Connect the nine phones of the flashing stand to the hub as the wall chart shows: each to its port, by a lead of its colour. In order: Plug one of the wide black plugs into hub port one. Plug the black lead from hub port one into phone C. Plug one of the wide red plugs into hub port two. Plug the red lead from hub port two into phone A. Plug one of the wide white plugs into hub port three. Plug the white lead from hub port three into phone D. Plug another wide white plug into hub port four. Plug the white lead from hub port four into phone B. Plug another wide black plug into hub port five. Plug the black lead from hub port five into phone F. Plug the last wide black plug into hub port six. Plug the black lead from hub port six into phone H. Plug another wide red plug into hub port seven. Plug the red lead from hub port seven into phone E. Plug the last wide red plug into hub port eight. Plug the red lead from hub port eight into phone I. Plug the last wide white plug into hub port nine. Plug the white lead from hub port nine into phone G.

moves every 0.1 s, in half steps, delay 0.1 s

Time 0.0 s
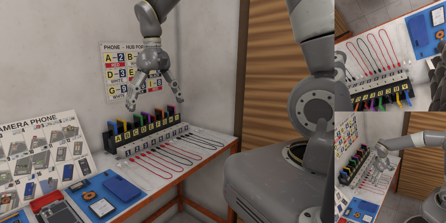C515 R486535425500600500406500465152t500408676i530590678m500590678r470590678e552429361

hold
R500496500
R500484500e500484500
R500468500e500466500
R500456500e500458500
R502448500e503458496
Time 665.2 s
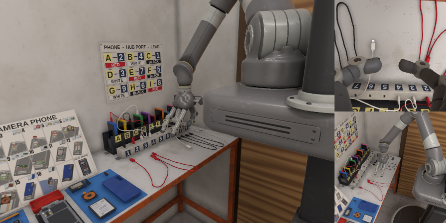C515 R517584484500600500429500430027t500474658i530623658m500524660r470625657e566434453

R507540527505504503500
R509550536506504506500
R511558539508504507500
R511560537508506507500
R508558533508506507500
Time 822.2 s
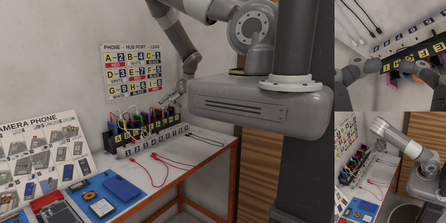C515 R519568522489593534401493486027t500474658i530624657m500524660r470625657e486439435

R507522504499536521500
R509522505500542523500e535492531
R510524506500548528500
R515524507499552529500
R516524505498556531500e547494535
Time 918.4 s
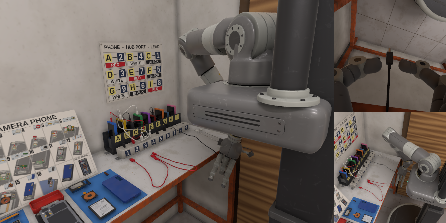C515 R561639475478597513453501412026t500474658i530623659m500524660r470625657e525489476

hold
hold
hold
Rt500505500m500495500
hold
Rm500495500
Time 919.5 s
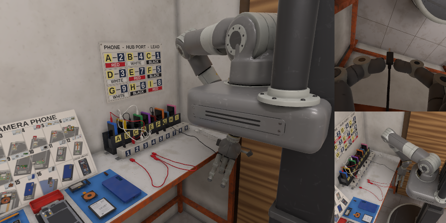C515 R561639476480597512452501412011t500481658i530624658m500515660r470625657e523488475

Rt500500499m500499499
Rt500504497i500499501m500492495r500497503
Rt500509493i500495504m500484489r500493506
Rt500513491i500492507m500479486r500493506
Rt500512492i500491507m500481488r500492506
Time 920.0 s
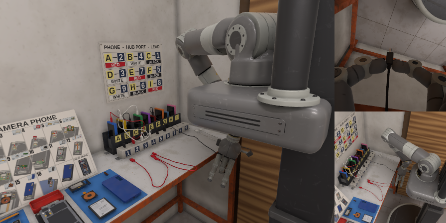C515 R561639476480597512452501412006t500482657i530621660m500512659r470621660e523488475

Rt500513493i500492506m500480488r500492506
Rt500512494i500492506r500492506
Ri500492505r500492505
Ri500492505r500492505
Ri500508494r500512491
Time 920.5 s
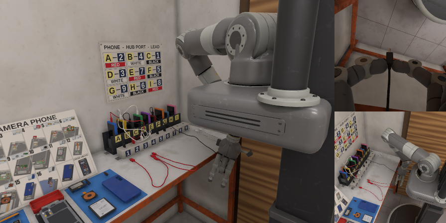C515 R561639476480597512452501412005t500483657i530608670m500512659r470609669e523488475

Ri500512491r500512491
Ri500512491r500512491
Ri500509492r500508493
Ri500509492r500507494
hold
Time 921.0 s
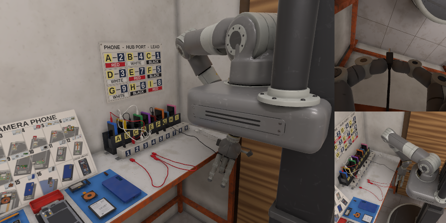C515 R561639476480597512452501412005t500483657i530620660m500512659r470622659e523488475

hold
hold
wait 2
R500490500
R500476500
R498456499
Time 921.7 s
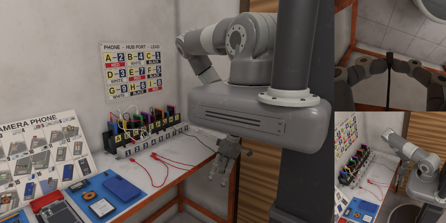C515 R561638476480597512452501412005t500483657i530626656m500512659r470626656e523488475

R498438499
R500422500e483434485
R500414500e484424481
R497412505
R493414512499498502500
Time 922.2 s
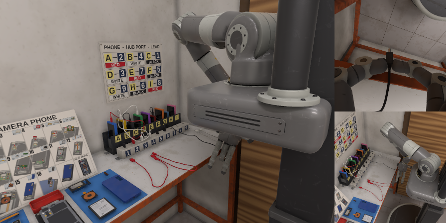C515 R561620476480597512452501412005t500483657i530626656m500512659r470626656e519471471

R484420523500498504500
R475426534501498505500
R470432545501496505500
R465436551501496505500
R463438555503498507500e489450468
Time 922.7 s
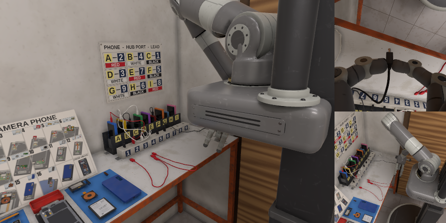C515 R555598483476596513454501411005t500483657i530626656m500512659r470626656e518450463

R461440553503498507500
R459444557503496507500
R459448560503496507500
R456456565503496507500
R453462567503496507500
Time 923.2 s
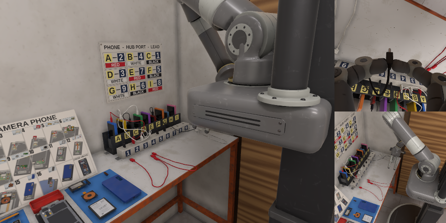C515 R544581499470594515457500410005t500483657i530626656m500512659r470626656e516437455

R449468570503498507500
R448472571503498507500
R450472572505496508500e495508501
R451470571505496508500
R450470572503498507500
